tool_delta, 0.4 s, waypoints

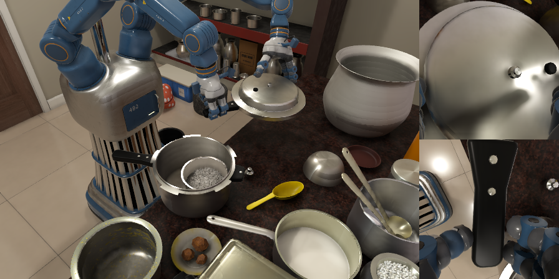R 8 499 750, 15 99 -1, 45 -7 -89, 28, tips 0 -26 114, 13 25 117, -17 24 117. L 217 459 885, -8 81 -57, -87 -34 -36, 115, tips 0 72 116, 15 -68 118, -15 -78 113. Camera 675, 0 64 77, 100 0 0

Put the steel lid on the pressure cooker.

R435536475500502498485t500517490i502483492m502483491 L530588531497501497491t500500500i499500500m501551508
